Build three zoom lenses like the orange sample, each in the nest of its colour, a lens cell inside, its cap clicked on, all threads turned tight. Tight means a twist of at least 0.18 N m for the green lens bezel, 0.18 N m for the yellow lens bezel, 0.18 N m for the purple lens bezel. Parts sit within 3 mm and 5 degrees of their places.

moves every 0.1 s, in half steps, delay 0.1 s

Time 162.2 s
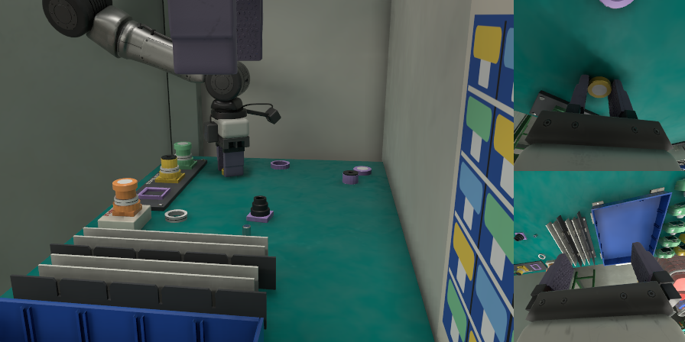C517 R494509343500600500485500401094e435470287 L485576497500600501533501406035e412494511

L472442485
L447436472
L423448457
L409466450
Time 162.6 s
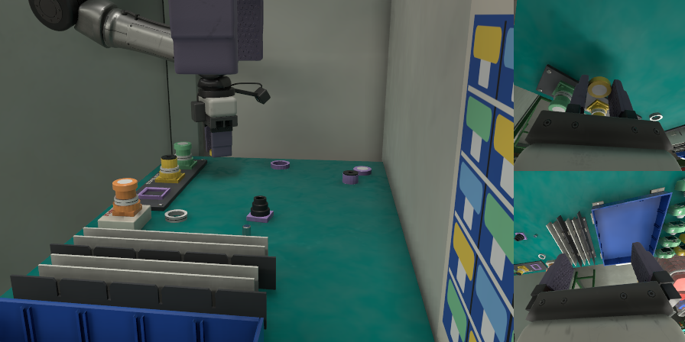C517 R494509343500600500485500401094e435470287 L477564494500600501533501406035e405491514

L409480450
L419490456
L444502469
L467512481
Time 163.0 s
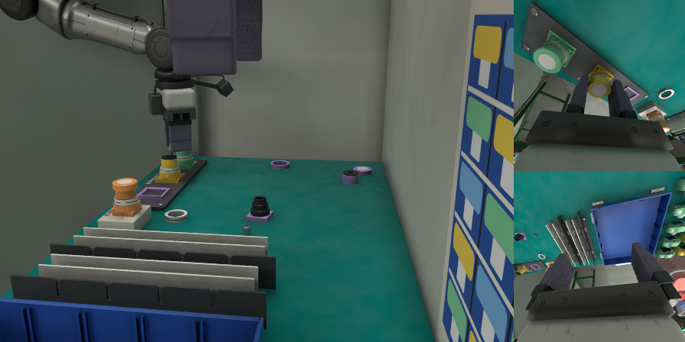C517 R494509343500600500485500401094e435470287 L460560484500600501533501406035e389487511

L485510490
hold
hold
hold
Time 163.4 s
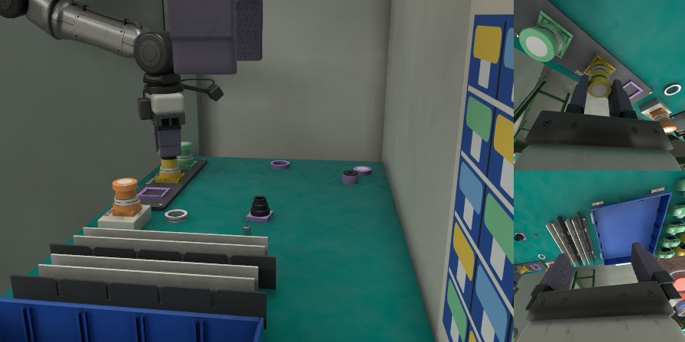C517 R494509343500600500485500401094e435470287 L457561482500600501533501406035e386486510

hold
L502504501
L502508501
L500510500498500499500
L498510499
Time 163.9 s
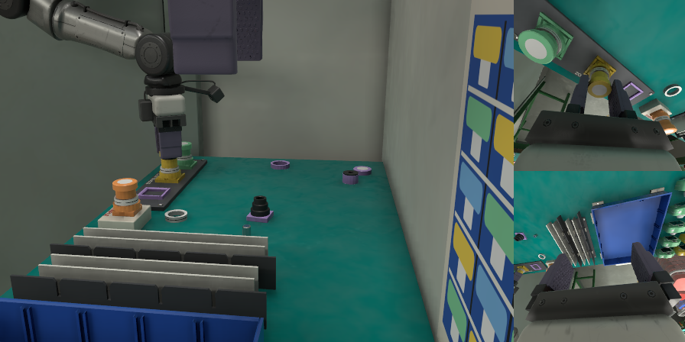C517 R494509343500600500485500401094e435470287 L457563482500600501533501406035e386486510

L499512502
L500512500
L500510500
L500514500
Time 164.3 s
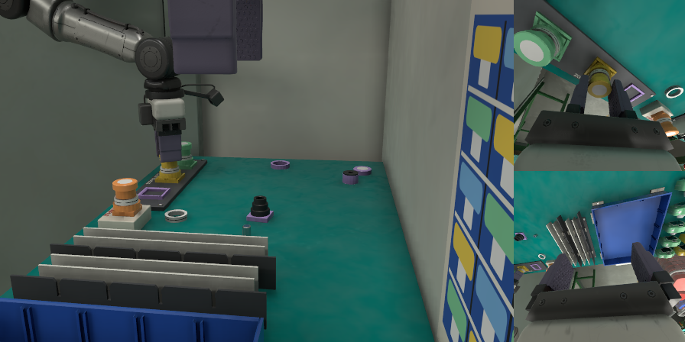C517 R494509343500600500485500401094e435470287 L457564482500600500533500406035e386486509

L500508500
L500504500500500500511
hold
L500502500
hold
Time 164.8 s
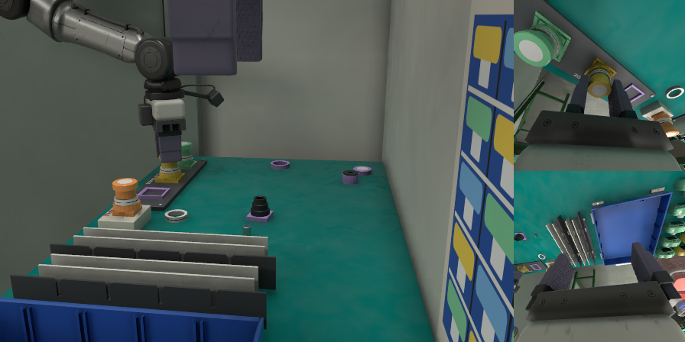C517 R494509343500600500485500401094e435470287 L457564482500600500533500406038e386487509

hold
hold
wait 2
L500482500
L504460497500500500497
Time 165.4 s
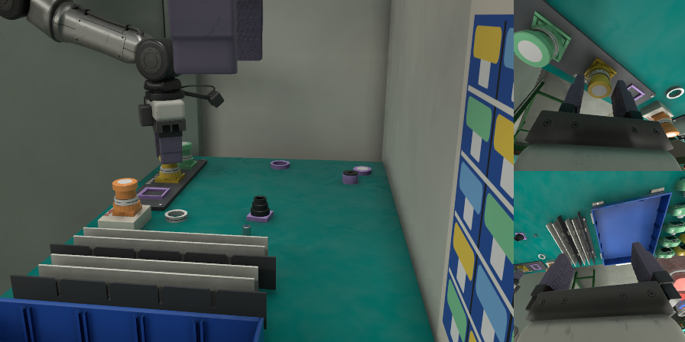C517 R494509343500600500485500401094e435470287 L457564482500600500533500406046e386487509

L515438485
L531428467
L554444445
L569472428
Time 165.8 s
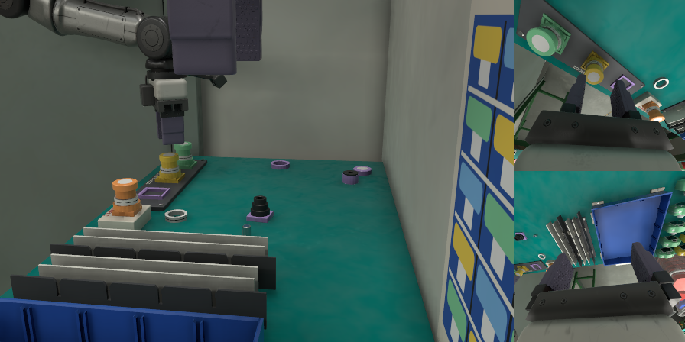C517 R494509343500600500485500401094e435470287 L459555480500600500533500406043e387486509

L577500418
L579518415
L577528418
L576532420
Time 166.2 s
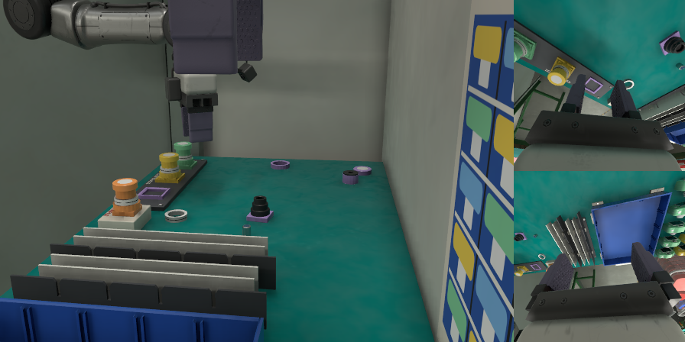C517 R494509343500600500485500401094e435470287 L475551463500600500533500406043e401497498

L576534420
L573536421
L567536429
L557534439
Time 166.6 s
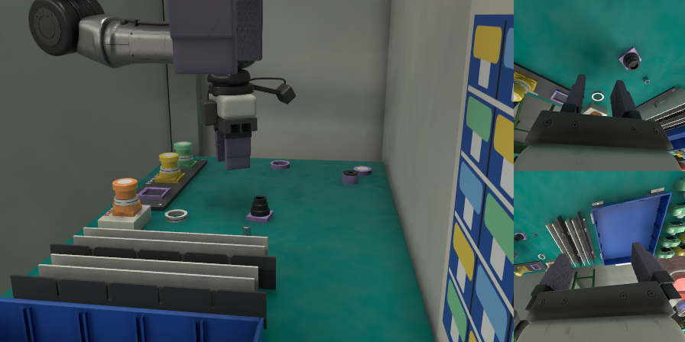C517 R494509343500600500485500401094e435470287 L491559447500600500533500406043e418503483

L537530459
L520526479
L506516492
hold
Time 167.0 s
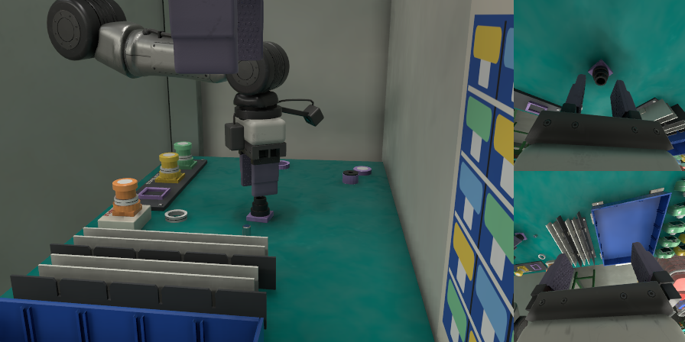C517 R494509343500600500485500401094e435470287 L499565437500600500533500406043e428504475

L500500500
hold
hold
hold
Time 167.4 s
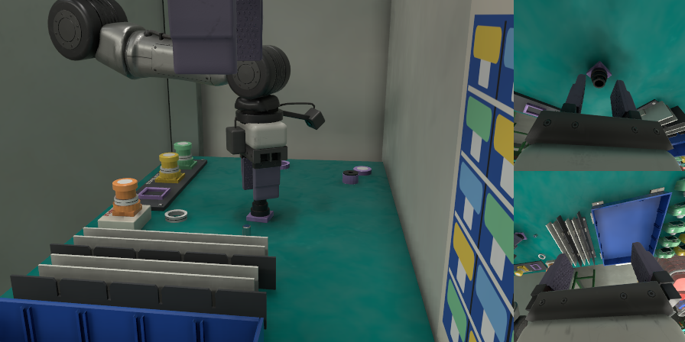C517 R494509343500600500485500401094e435470287 L500566437500600500533500406043e428504474

L500510500
L499522502
L499530502
L500530500
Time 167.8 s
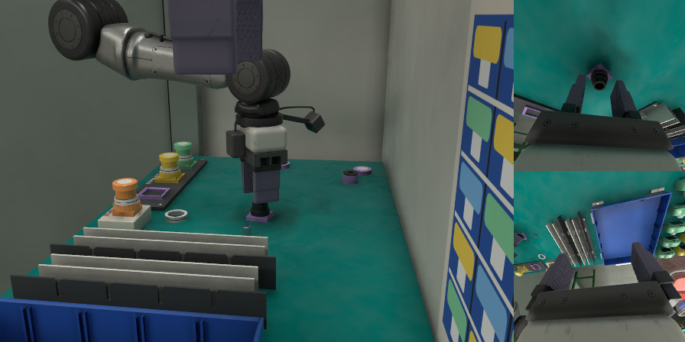C517 R494509343500600500485500401094e435470287 L500568437500600500533500406043e429504474

L500524500
L500516500500500500477
L500508500
L501504498
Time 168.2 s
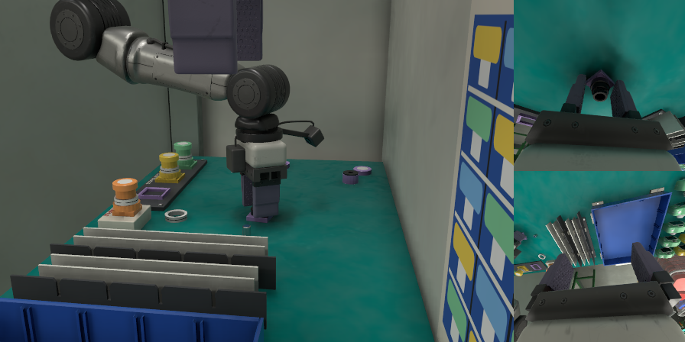C517 R494509343500600500485500401094e435470287 L499573437500600500533500406043e430504473

hold
hold
hold
hold
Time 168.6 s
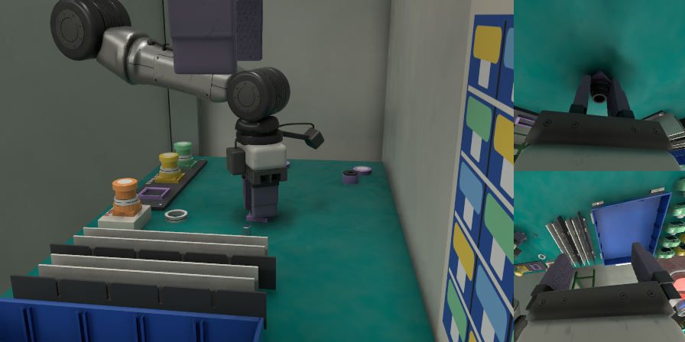C517 R494509343500600500485500401094e435470287 L500574437500600500533500406029e430504473

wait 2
L494488503
L484476510500498500500
L459474522500496500500
L436480532500494500500
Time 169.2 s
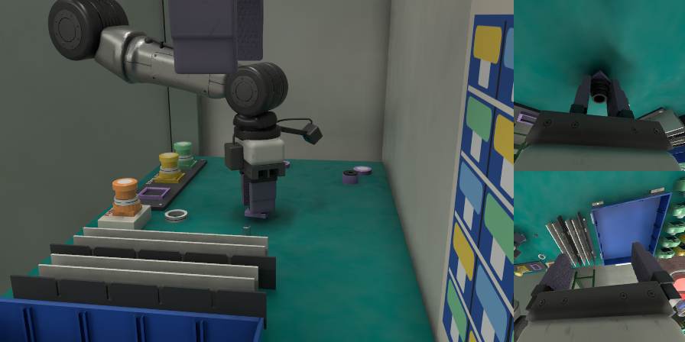C517 R494509343500600500485500401094e435470287 L498571438500600500534500406028e428504474

L418488541500492500500e419492543
L412492544500490500500e415486546
L411494546500490500500
L409492545502490501500
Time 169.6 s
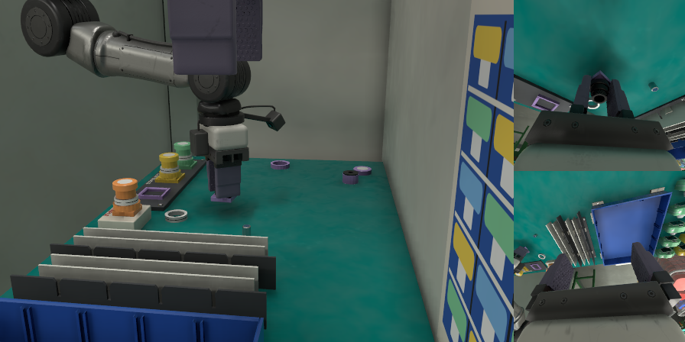C517 R494509343500600500485500401094e435470287 L483568446500600500539500408028e412503482

L409492545502490501500
L413494545500492500500
L423498539500494500500
L436504532500494500500
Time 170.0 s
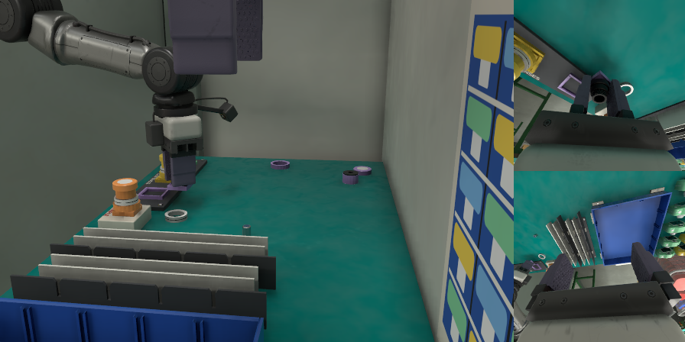C517 R494509343500600500485500401094e435470287 L464566455500600500545500411028e394497490

L455510522
L475514514500496500500
L490510506
hold
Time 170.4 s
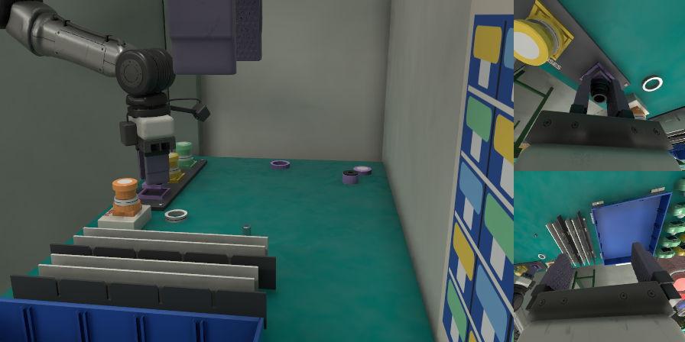C517 R494509343500600500485500401094e435470287 L454568460500600500548500412028e385492493

hold
hold
L501502498
L501506498500502500500
L501508498
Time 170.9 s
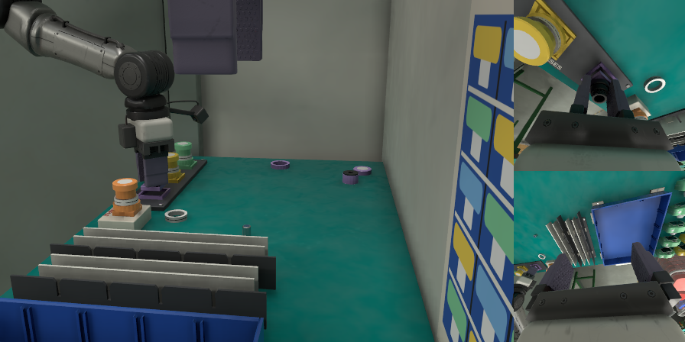C517 R494509343500600500485500401094e435470287 L454569460500600500549500413028e385492493

L500508500
L500506500
L500506500
L500504500
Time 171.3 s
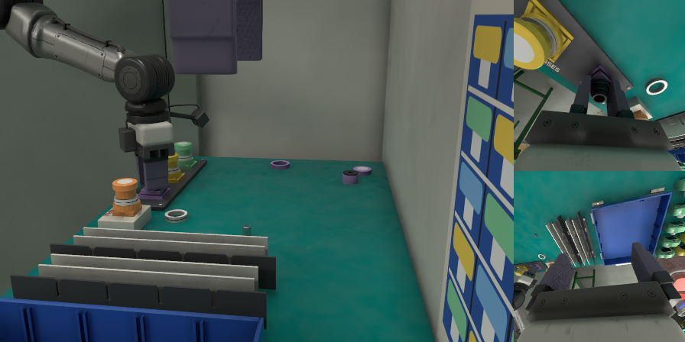C517 R494509343500600500485500401094e435470287 L454570460500600500548500412028e386492493

L502504501500496500500
L501502503
L499500502
L497500501500502500500
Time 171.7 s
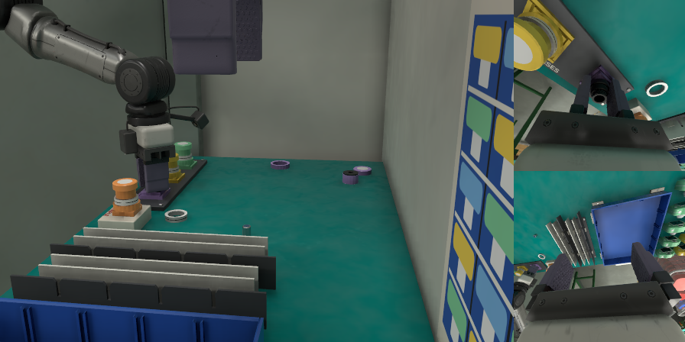C517 R494509343500600500485500401094e435470287 L454571460500600500549500413028e386493492

L498500499500506500500
L499502497500508500500
L501502498
L501502498500500500500
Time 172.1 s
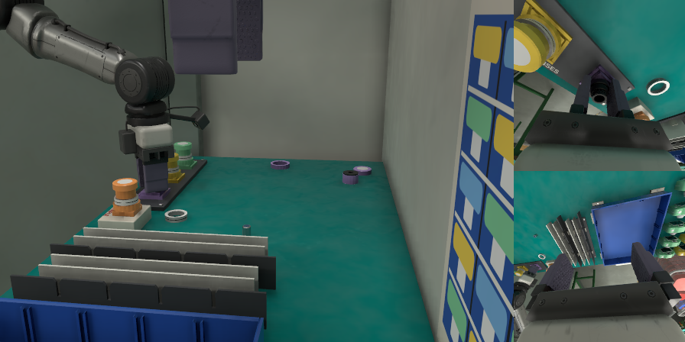C517 R494509343500600500485500401094e435470287 L454571460500600500546500411028e386493493

L500504500500496500500
L500506500500496500511
L500502500
hold
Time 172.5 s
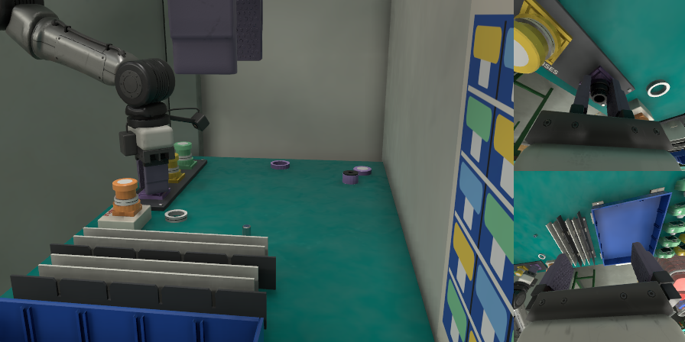C517 R494509343500600500485500401094e435470287 L454572460500600500548500412028e386493492

hold
hold
hold
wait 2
L499482502
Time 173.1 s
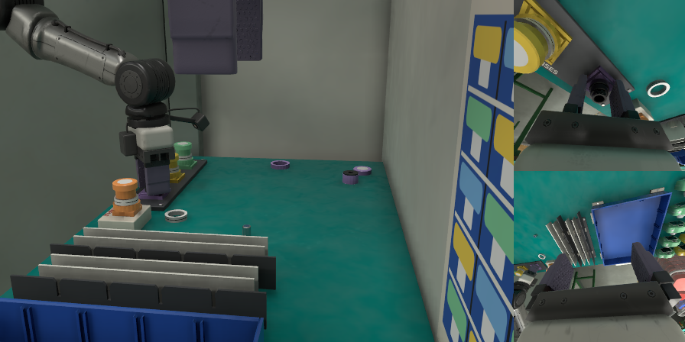C517 R494509343500600500485500401094e435470287 L454572460500600500548500412039e386493492

L503462504
L517444516
L536436530500500500514e515498532
L560454549
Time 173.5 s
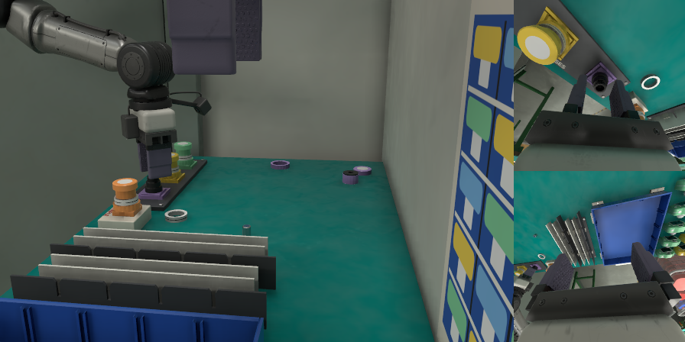C517 R494509343500600500485500401094e435470287 L456563462500600500548500412039e385492494

L577480565
L586500572
L586510572
L585516574
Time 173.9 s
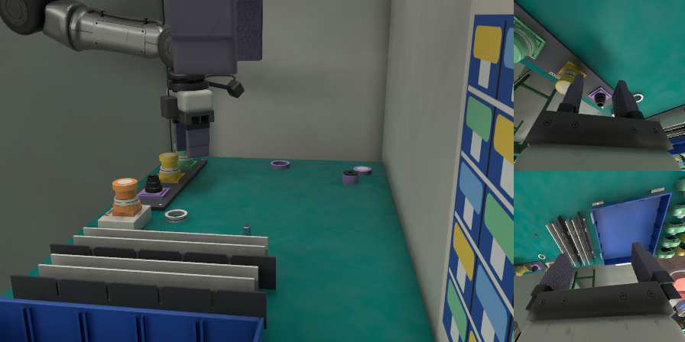C517 R494509343500600500485500401094e435470287 L472559475500600500548500412052e395494502

L584520573
L585522571
L585522571
L583520570
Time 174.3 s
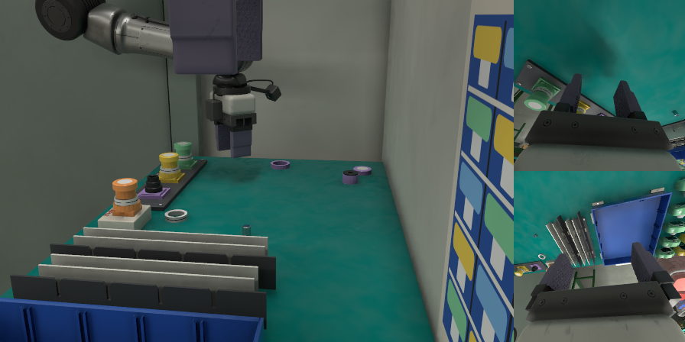C517 R494509343500600500485500401094e435470287 L489564490500600500548500412053e410496507

L582520572
L575522564
L563522553
L542524536
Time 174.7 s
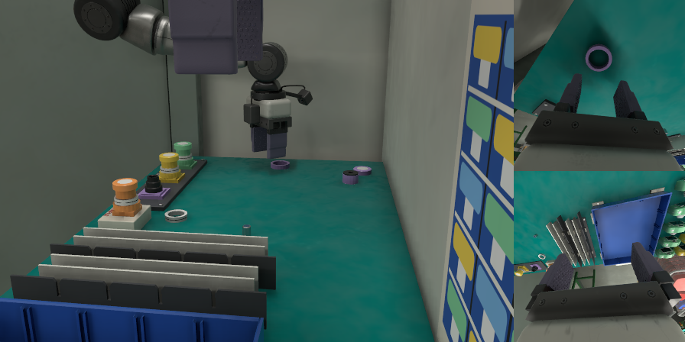C517 R494509343500600500485500401094e435470287 L506568504500600500548500412053e427496511

L523522521
L509514509
hold
hold
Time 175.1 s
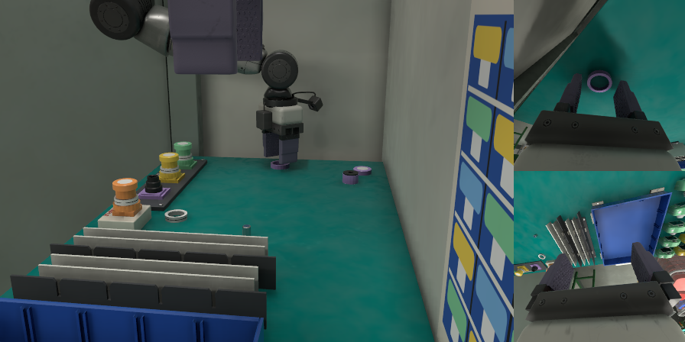C517 R494509343500600500485500401094e435470287 L510572509500600500548500412053e434495510

hold
L498508499
L500516500
L500518500
L500514500500500500477
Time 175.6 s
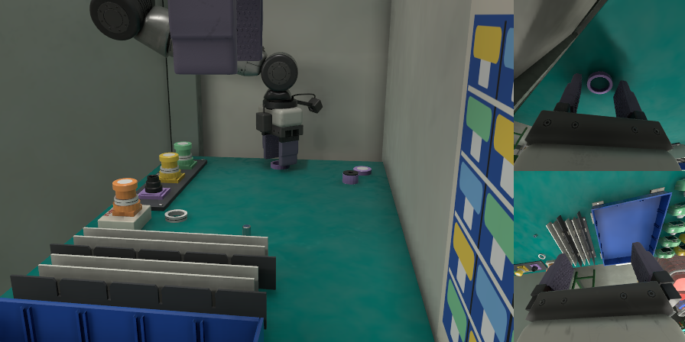C517 R494509343500600500485500401094e435470287 L510573508500600500548500412053e435496510

L498508499
L500506500
hold
hold
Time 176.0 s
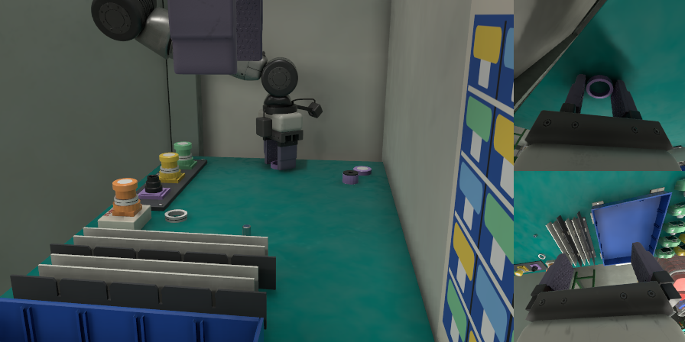C517 R494509343500600500485500401094e435470287 L510576508500600500548500412039e435496509

hold
hold
L500500500500500500490
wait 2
L492484494
L480472483
L454470462
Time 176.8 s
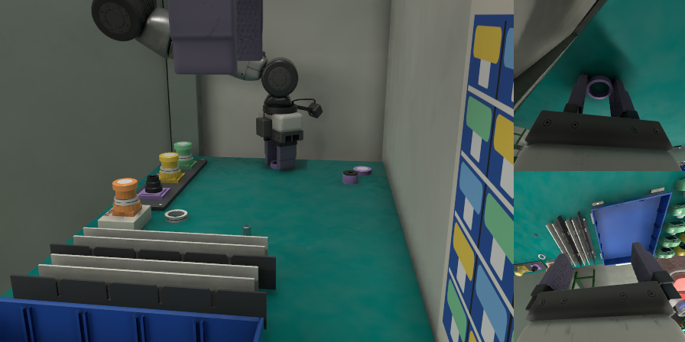C517 R494509343500600500485500401094e435470287 L510575508500600500547500412038e435496509

L433476442
L416480427
L411484424
L411486424
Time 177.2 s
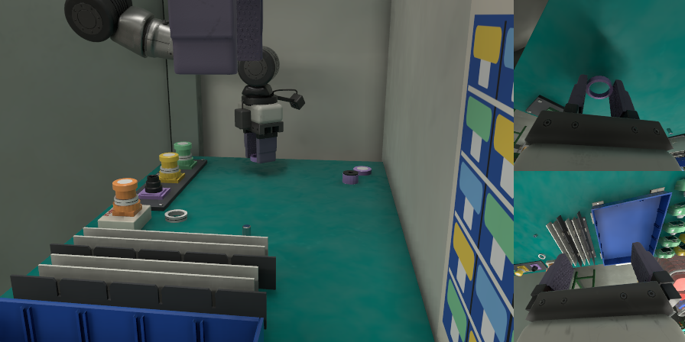C517 R494509343500600500485500401094e435470287 L497569497500600500548500412038e421496509

L411486424
L411484424
L411484424
L413484425
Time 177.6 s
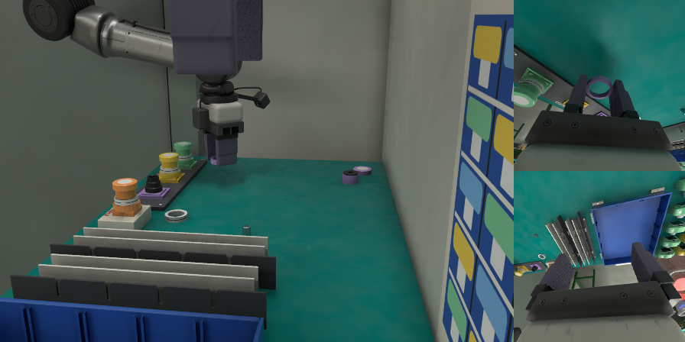C517 R494509343500600500485500401094e435470287 L481566484500600500548500412038e404496504

L413486425e432486471
L419490431e438484472
L430494441e448486470
L451504456e466490475
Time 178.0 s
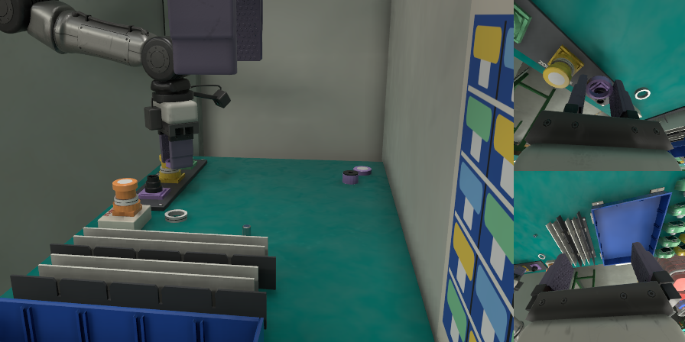C517 R494509343500600500485500401094e435470287 L463563468500600500548500412038e389493498

L471512474
L489510490
L496504498
hold
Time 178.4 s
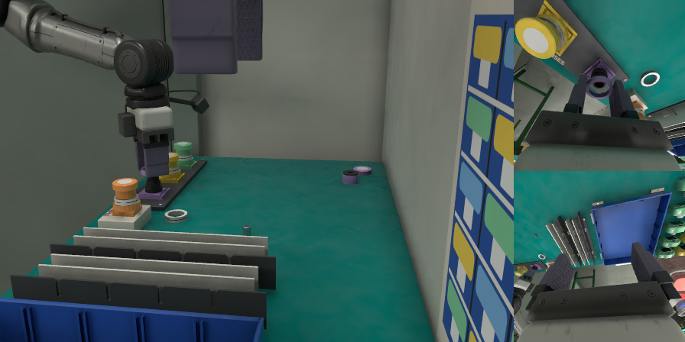C517 R494509343500600500485500401094e435470287 L454564460500600500548500412038e384491494

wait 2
L500504500
L500508500
L500510500
L500510500
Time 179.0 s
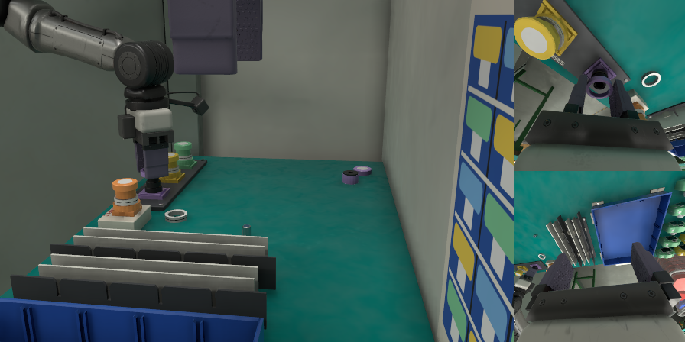C517 R494509343500600500485500401094e435470287 L454565460500600500548500412038e384492494

L500512500
L501512498
L501510498
L500510500
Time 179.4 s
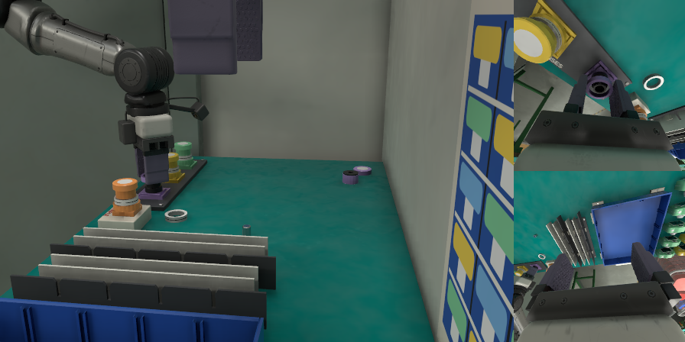C517 R494509343500600500485500401094e435470287 L454567460500600500548500412038e385492493

L500510500
L500510500
L500510500
L500512500
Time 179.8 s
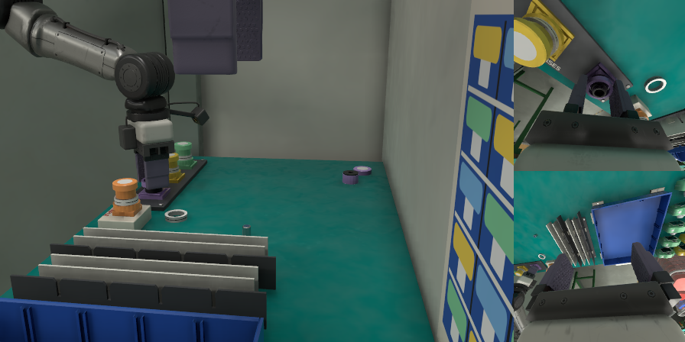C517 R494509343500600500485500401094e435470287 L454569460500600500548500412038e385492493

L500512500
L500510500500500500512
hold
L500502500
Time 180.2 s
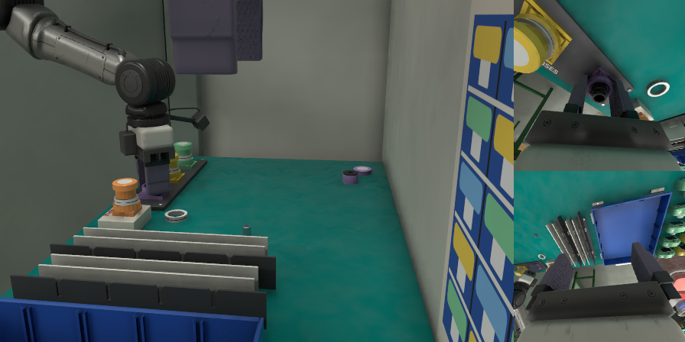C517 R494509343500600500485500401094e435470287 L454572460500600500548500412038e386493492

hold
hold
hold
hold
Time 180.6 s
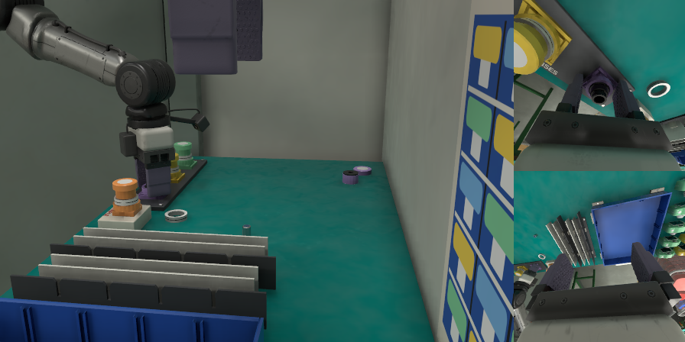C517 R494509343500600500485500401094e435470287 L454572460500600500548500412050e386493492

hold
L500482500
L502462496500498500500
L512448481500488500500
L527450462500478500497
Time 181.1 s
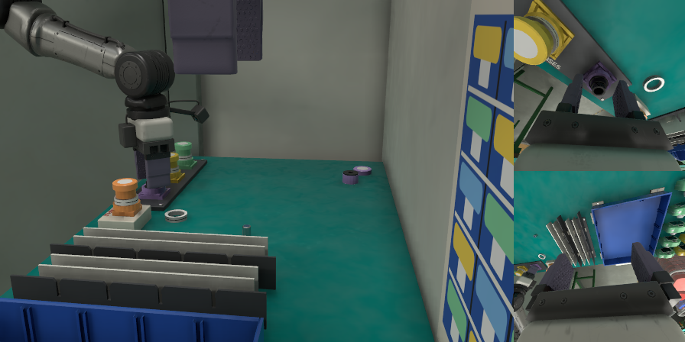C517 R494509343500600500485500401094e435470287 L454567460500600500549500413050e385492492

L541480438500470500500
L551516425500466500500
L549536424500468500500
L542540436500472500500
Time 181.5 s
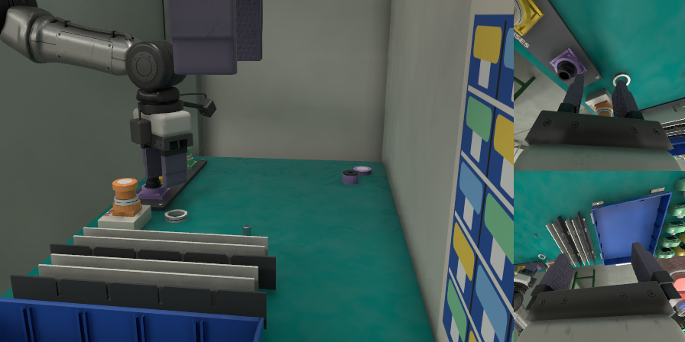C517 R494509343500600500485500401094e435470287 L463565447500600500567500425047e388496479

L528536458500478500500
L515528476500486500500
L505516491
hold
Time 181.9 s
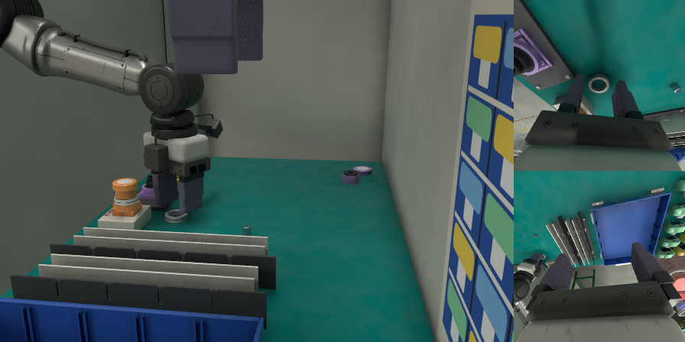C517 R494509343500600500485500401094e435470287 L468572439500600500576500435047e396499467

hold
hold
L499508502e503502508
L499516502e504502509
L499516502
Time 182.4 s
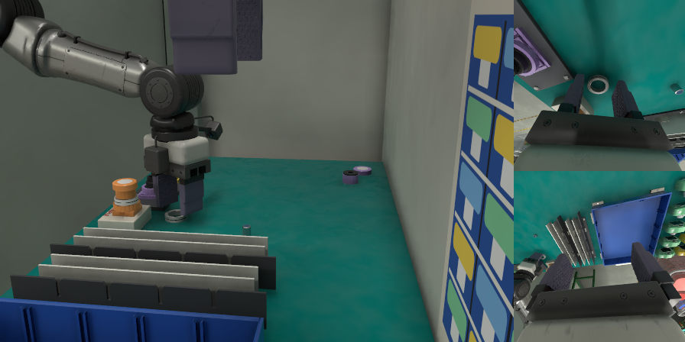C517 R494509343500600500485500401094e435470287 L468573439500600500576500435047e396500467

L501512498500500500478
L501508498
hold
L499502502
